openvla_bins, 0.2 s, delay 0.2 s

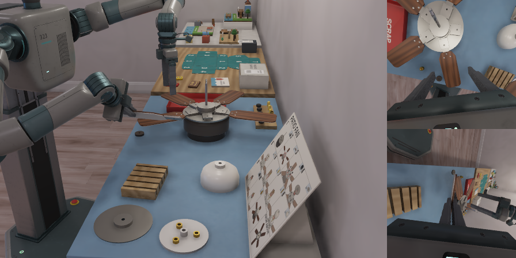R -214 -58 1347, 21 23 95, 14 -97 20, 5. L -98 -170 1582, 1 90 43, 29 41 -87, 105. Base. Camera 771, -1 -90 -43

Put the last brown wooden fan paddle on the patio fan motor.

125 110 143 165 135 120 0 115 123 88 128 158 141 213 128 128 128
